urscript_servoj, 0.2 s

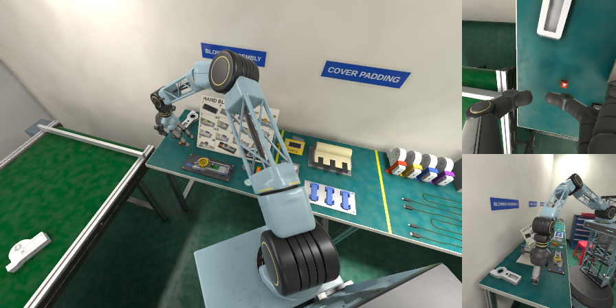R joints 5 64 36 74 142 -46 -17, 875 244 886, 10 11 -99, -58 -80 -15, 21, tips 0 -23 158, 30 125 157, 0 21 160, -30 125 157. Torso joints 570. Camera 12 178 1715, 59 -21 -78, -33 -94 0
servoj([0.0815, 1.1102, 0.6235, 1.2966, 2.4772, -0.8056, -0.2903])
rq_move(220)
set_thumb([0.000, -0.023, 0.158])
set_index([0.030, 0.125, 0.157])
set_middle([0.000, 0.021, 0.160])
set_ring([-0.030, 0.125, 0.157])
set_torso([0.570])

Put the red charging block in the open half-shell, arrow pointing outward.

servoj([0.1061, 1.1344, 0.6681, 1.2557, 2.4907, -0.8881, -0.0450])
rq_move(221)
set_torso([0.568])
